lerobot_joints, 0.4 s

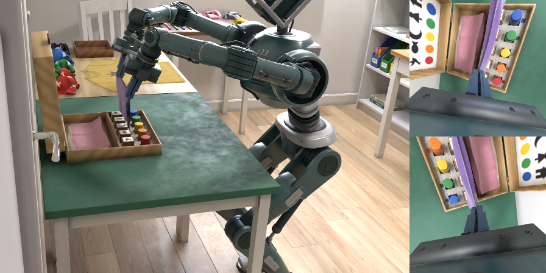R joints 109 37 -96 89 -86 74 -39, 572 -142 945, 36 17 -92, 93 0 36, 3. L joints 111 26 -101 85 -83 70 -33, 573 67 946, 36 -18 -91, -93 1 -37, 3. Torso joints 248. Base. Camera 848 1655 1525, -29 -86 -41, -95 29 6
{"right_j1.pos": 108.5, "right_j2.pos": 37.0, "right_j3.pos": -96.3, "right_j4.pos": 88.7, "right_j5.pos": -85.8, "right_j6.pos": 74.3, "right_j7.pos": -39.1, "right_grip.pos": 3, "left_j1.pos": 111.4, "left_j2.pos": 26.0, "left_j3.pos": -100.6, "left_j4.pos": 84.8, "left_j5.pos": -83.4, "left_j6.pos": 70.3, "left_j7.pos": -33.2, "left_grip.pos": 3, "t1.pos": 248.1, "forward.pos": 0.0, "left.pos": 0.0, "turn_left.pos": 0.0}

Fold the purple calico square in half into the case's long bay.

{"right_j1.pos": 104.9, "right_j2.pos": 28.0, "right_j3.pos": -96.2, "right_j4.pos": 73.8, "right_j5.pos": -90.8, "right_j6.pos": 67.6, "right_j7.pos": -44.5, "right_grip.pos": 1, "left_j1.pos": 108.4, "left_j2.pos": 22.8, "left_j3.pos": -102.1, "left_j4.pos": 71.5, "left_j5.pos": -86.7, "left_j6.pos": 64.4, "left_j7.pos": -42.8, "left_grip.pos": 2, "t1.pos": 248.4, "forward.pos": 0.0, "left.pos": 0.0, "turn_left.pos": 0.0}
